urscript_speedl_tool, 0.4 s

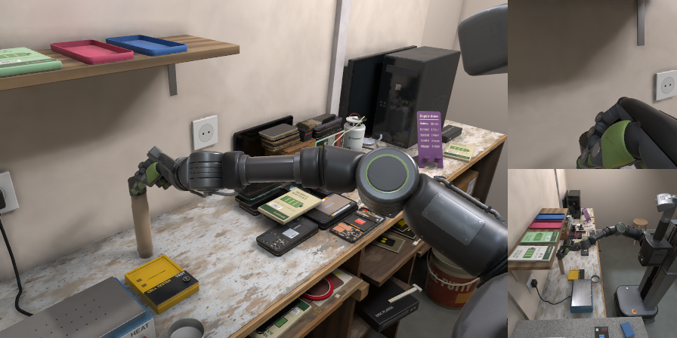R -240 410 757, -79 62 3, -9 -16 98, 14, tips 13 29 116, 22 41 92, 8 78 118, -12 44 58, -25 42 54. Camera 1363, 1 44 90, 100 -2 0

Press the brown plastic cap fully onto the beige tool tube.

speedl(in_tool([-0.008, -0.001, 0.004, 0.00, 0.00, 0.00]), a=5)
rq_move(253)
set_thumb([0.000, 0.000, 0.000])
set_index([0.000, 0.000, 0.000])
set_middle([0.000, 0.000, 0.000])
set_ring([0.000, 0.000, 0.000])
set_little([0.000, 0.000, 0.000])
